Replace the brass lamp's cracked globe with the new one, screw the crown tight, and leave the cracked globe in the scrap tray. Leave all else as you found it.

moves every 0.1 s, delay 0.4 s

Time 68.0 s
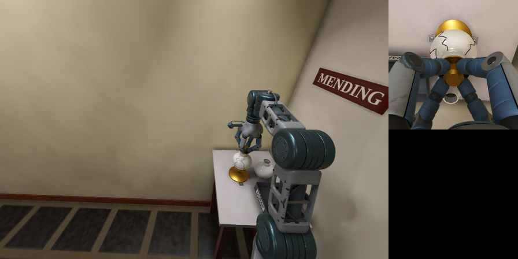C535 R564623383500600500562500579022t500481657i520500657m500521656r479500656e562561311

R500499501501443500500
R500499501501443500500
R499499501500443500500
R499499501500443500500
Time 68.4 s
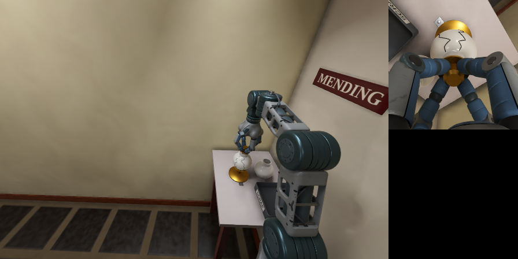C535 R564623383500600500483500599022t500481657i520500657m500521656r480500656e566563311

R499499501501443500500e507507501
R499499500501443500500
R499498500500443500500
R499498500500443500500
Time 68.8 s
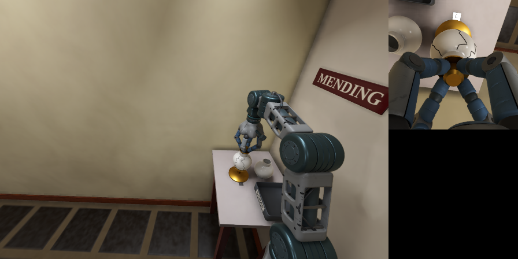C535 R564623383500600500416500554022t500481657i520500657m500521656r480500656e569565312

R499498500501443500500
R499497500501443500500
R499497500500445500500
R499497500500453500500
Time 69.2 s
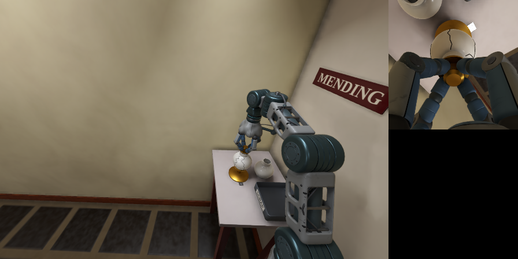C535 R564623383500600500404500474022t500481657i520500657m500521656r480500656e572566313

R500499499500465500500
R500500499500480501500
hold
hold
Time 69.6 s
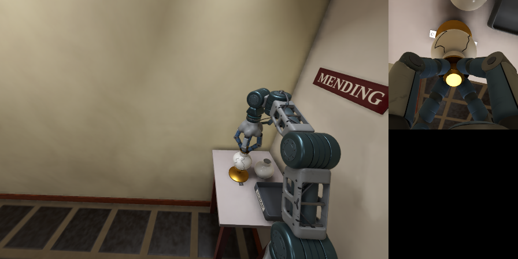C535 R564622383500600500454500411022t500481657i520500657m500521656r480500656e572566316

Rt500518490i471500482m501474485
Rm501474485
Rm501474485
R500498500m501474485
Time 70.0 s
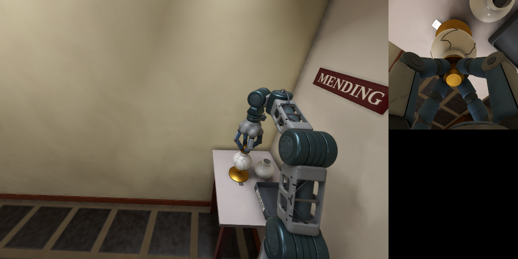C535 R564622383499600500487500401022t500481657i520500657m500521656r480500656e571566317

R500495500m501474485
R500493500m501474485
R499490496m501474485
R497488490m502474485
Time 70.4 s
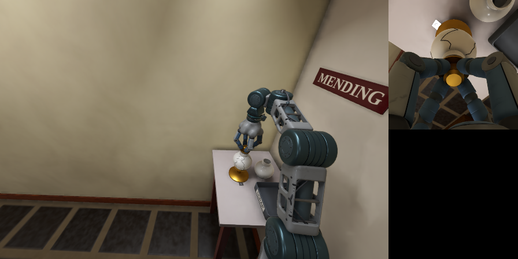C535 R564622383499600500486500401022t500481657i520500657m500521656r480500656e571566317

R495488480m502474485
R492492468500501501500m502474485e506492467
R490497457500503502500m502474485e521493456
R490500450500505502500m502474485e524494449
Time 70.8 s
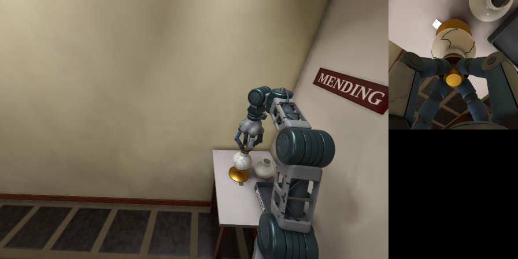C535 R564620383499600500486500401022t500481657i520500657m500521656r480500656e566563315

R488505449500507502500m502474485e519495447
R487511450499508502500m502474485e514495448
R489519454499509501500m502474485
R491529462499509501500m502474485
